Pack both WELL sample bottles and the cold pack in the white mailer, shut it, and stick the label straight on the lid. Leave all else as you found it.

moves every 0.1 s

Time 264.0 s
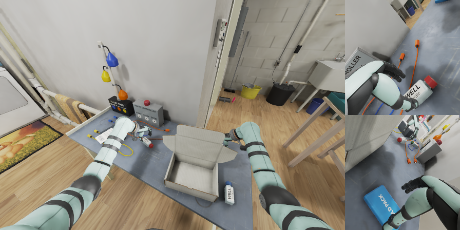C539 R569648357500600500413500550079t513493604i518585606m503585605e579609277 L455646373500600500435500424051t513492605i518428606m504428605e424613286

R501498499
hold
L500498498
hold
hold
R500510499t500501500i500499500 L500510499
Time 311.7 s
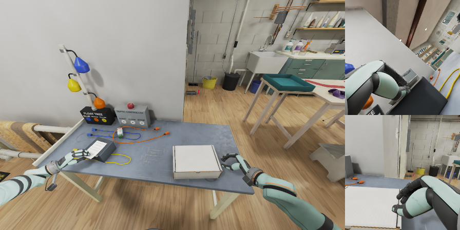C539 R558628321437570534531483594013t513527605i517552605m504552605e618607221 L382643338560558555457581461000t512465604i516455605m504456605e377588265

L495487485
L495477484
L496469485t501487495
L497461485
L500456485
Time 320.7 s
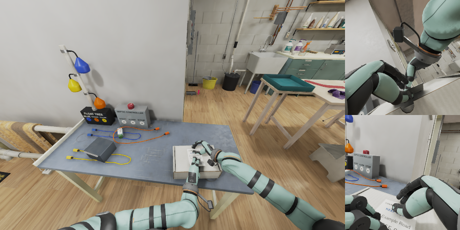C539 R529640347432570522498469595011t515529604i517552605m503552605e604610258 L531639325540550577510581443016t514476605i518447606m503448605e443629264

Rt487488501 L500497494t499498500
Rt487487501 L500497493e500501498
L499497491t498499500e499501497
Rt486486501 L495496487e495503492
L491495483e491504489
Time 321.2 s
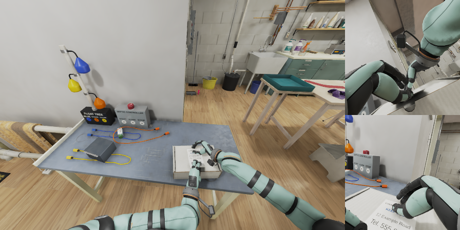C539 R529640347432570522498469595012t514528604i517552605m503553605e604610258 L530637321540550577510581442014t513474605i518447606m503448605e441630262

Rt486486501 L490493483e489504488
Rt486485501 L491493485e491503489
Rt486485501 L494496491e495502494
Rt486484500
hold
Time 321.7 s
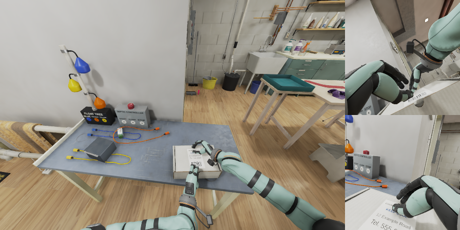C539 R529640347432570522498469595011t513529604i517552605m503553605e604610258 L526635314540550577510581443014t513474605i518447606m503448605e437631258

Rt485483500
hold
Rt485483500
R501501498 L496497499t500505500i500495500m500494500
R501494498t485482500 L488495497t500510500i500489500m500489500
R501490497 L477493494t500514500i500486500m500486500
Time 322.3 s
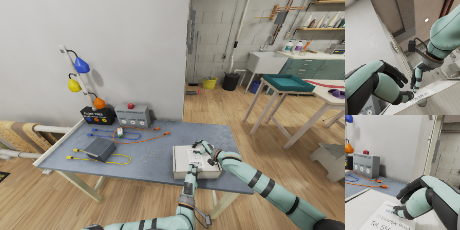C539 R529639347432570521498469595017t509523605i517552605m503553605e604610257 L524634314540550577510581442023t513478605i518443606m503443605e435631257

R500489493t490487500 L467490492m500489500
R499492486t495493500 L462489490
R500496478t503502501 L461489490e463492493
R500500477t511512500 L461489490e463490493
R499503483t512513500 L461489490t500501500e463488492
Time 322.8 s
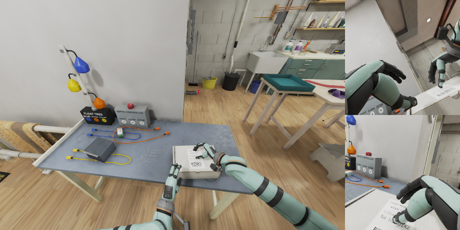C539 R529636339433571522498469595024t504516605i517552605m503553606e606612250 L504629308540550577510581442044t513489605i518432606m503432605e414627252

R499506491t508510499 L466490492e468487493
R500508497 L474492495e476488494
R500510499 L484495497e486492496
R500511499t501501500 L493498498e495497498
R500509499 L499499498500499500500e500500499
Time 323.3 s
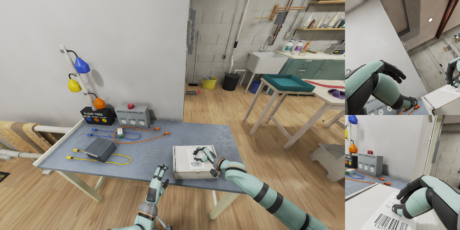C539 R529641337432570522498469595012t514528604i517552605m503553605e606614248 L492626306540550577510581442045t513489605i518432606m503432605e403622249

R500507499 Le501501500
Rm500498500
Rt497496501
Rt496496501
Rt495495501m499497500
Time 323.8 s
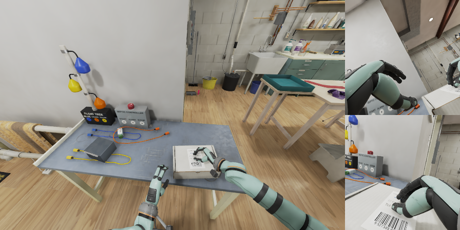C538 R529641337432570522498468595012t515529604i517552605m504554605e605614248 L492626306539550577510581443045t513489605i518432606m503432605e403623250

L500499501
Rt494494501m499496500 L500499502
hold
Rt493493501
Rm499496499
R499507500t492493501
R499506500t492492501m499496499
R499502501498500498500t492492501m499495499
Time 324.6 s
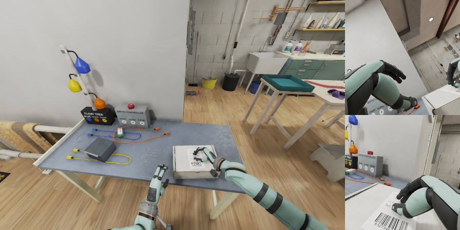C538 R529641337432570522498468595012t515528604i517552605m503553605e605614249 L492626307539550577510581443045t513489605i518432606m503432605e403623250

R499497501t491492501
R500494497t491492500
R501492492t493493500m500501500
R501494483m501503501
R500497478t501500500
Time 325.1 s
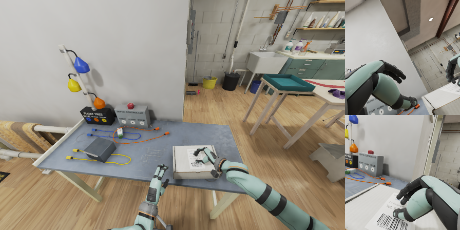C539 R529638333433571521498470595018t506521604i517552605m503550605e606614245 L492626306539550577510581442045t513489605i518432606m503432605e403623249

R499501481t505505500 L500499498
R499504488t506506500m500501500
R500507495
R500509499
R500511499
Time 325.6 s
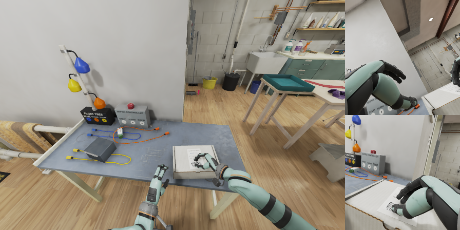C539 R529641328433571521498470595012t515528604i517552605m503552605e606616240 L492626306539550577510581442045t513489605i518432606m503432605e403623250

R499513499
R499513499
Rm499500501
Rt497500500i500497499m499498500
Rt498505499i500494499m499496500
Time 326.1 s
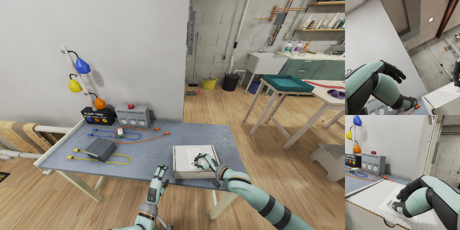C538 R529642328432570522498468595010t516531603i517552605m504555604e606616241 L492626307539550577510581443045t513489605i518432606m503432605e403623251

R499509502t498508497i500492497m499495499
R499502502t498508497i500494498m499494500
R501492502t499504498i500497499m499495500
R509481503t499496501i500504501m499500501
R519473505t499483503i500514502m500510501
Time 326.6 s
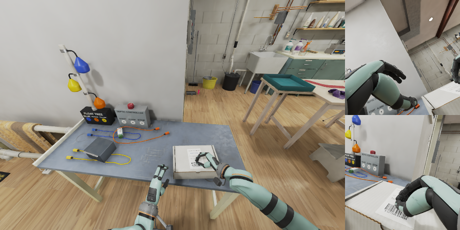C539 R531638328433571521498470595000t514536601i517547604m504551604e608614240 L492626306539550577510581442045t513489605i518432606m503432605e403623249

R530476507t499475503i500520502m500515501
R538483508t499479502i500517501m500513501
R541487510
R540488511
R540487511
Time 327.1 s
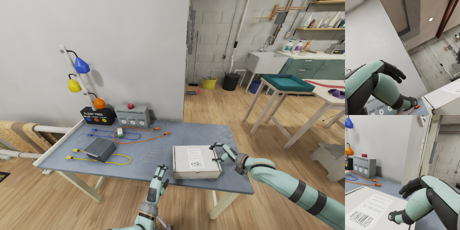C539 R549630333433571521498470595043t512512605i518567605m504567605e624594244 L492626306539550577510581442045t513489605i518432606m503432605e403623249

R538487510
R531489507
R523492505
R512495502
R503498500
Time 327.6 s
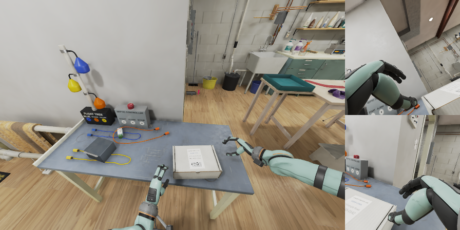C539 R566625338433571521498470595044t512511605i518568605m504568605e630570250 L492626306539550577510581442045t513489605i518432606m503432605e403623249

hold
hold
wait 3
R498498499
hold
hold
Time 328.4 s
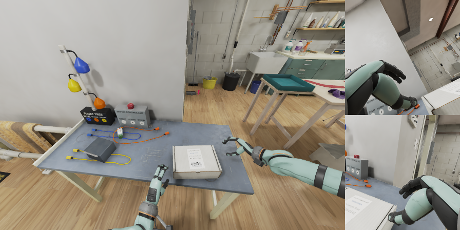C539 R566625338433571521498470595044t512511605i518568605m504568605e630570250 L492626306539550577510581442045t513489605i518432606m503432605e403623249

R499499499
hold
hold
hold
hold
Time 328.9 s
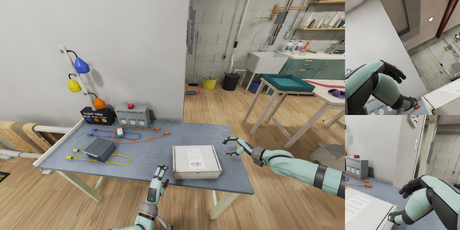C539 R566625338433571521498470595044t512511605i518568605m504568605e630570250 L492626306539550577510581442045t513489605i518432606m503432605e403623249

hold
hold
hold
hold
hold
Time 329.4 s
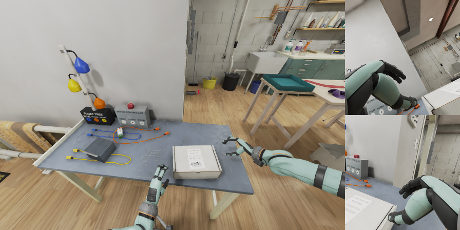C539 R566625338433571521498470595044t512511605i518568605m504568605e630570250 L492626306539550577510581442045t513489605i518432606m503432605e403623249

done
